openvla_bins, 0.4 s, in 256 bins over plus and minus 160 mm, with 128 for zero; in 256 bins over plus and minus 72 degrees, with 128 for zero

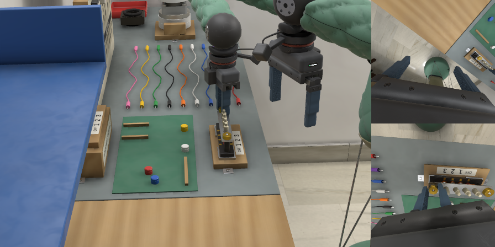R 96 -41 1596, 2 88 47, 31 44 -84, 25. L 202 -32 1173, 3 88 47, -41 -42 81, 110. Camera 790, -2 -88 -47

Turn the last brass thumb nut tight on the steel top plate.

128 128 128 126 63 93 27 128 128 128 128 128 128 255
